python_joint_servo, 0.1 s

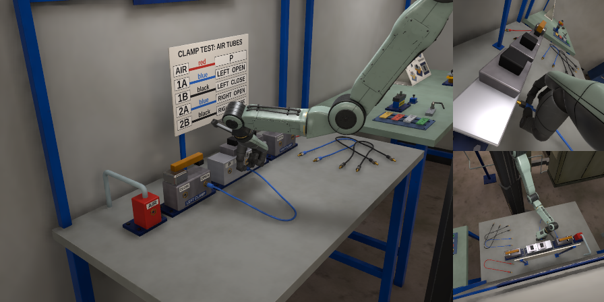R joints 16 23 67 -30 -99 113, 562 -252 52, 13 3 -99, -64 -76 -11, 0, tips 24 41 128, 28 67 131, 8 55 76, -14 52 67. Torso joints 829. Base. Camera 509 1103 689, 9 -92 -38, -100 -8 -2
arm.servo_j([0.288, 0.409, 1.171, -0.526, -1.722, 1.967])
arm.gripper.move(0.000)
arm.move_thumb(0.024, 0.041, 0.128)
arm.move_index(0.028, 0.067, 0.131)
arm.move_middle(0.008, 0.055, 0.076)
arm.move_ring(-0.014, 0.052, 0.067)
torso.move(0.829)
base.move(0.000, 0.000, 0.000)

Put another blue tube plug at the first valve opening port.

arm.servo_j([0.292, 0.427, 1.142, -0.526, -1.713, 1.969])
arm.move_thumb(0.027, 0.056, 0.120)
arm.move_index(0.027, 0.053, 0.122)
arm.move_ring(-0.014, 0.052, 0.068)
